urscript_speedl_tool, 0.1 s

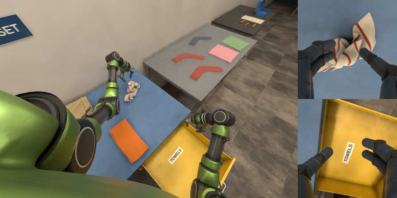R 284 700 266, 1 100 5, 90 1 -43, 50, tips 0 -34 145, 12 33 146, -12 33 146. L -184 686 695, 0 100 0, 79 0 62, 41, tips 0 30 145, 12 -28 147, -12 -29 147. Base. Head 20 55. Camera 1603, 0 82 57, 100 0 0

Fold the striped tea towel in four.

speedl(in_tool([0.000, 0.000, 0.000, 0.00, 0.00, 0.00]), a=5) # right
rq_move(152) # right
set_thumb([0.000, 0.000, 0.000]) # right
set_index([0.000, 0.000, 0.000]) # right
set_middle([0.000, 0.000, 0.000]) # right
speedl(in_tool([0.027, 0.044, 0.039, 0.00, -0.01, 0.04]), a=5) # left
rq_move(177) # left
set_thumb([0.000, 0.000, 0.000]) # left
set_index([0.000, 0.000, 0.000]) # left
set_middle([0.000, 0.000, 0.000]) # left
set_base([0.000, 0.000, 0.00])
set_head([0.00, 0.00])
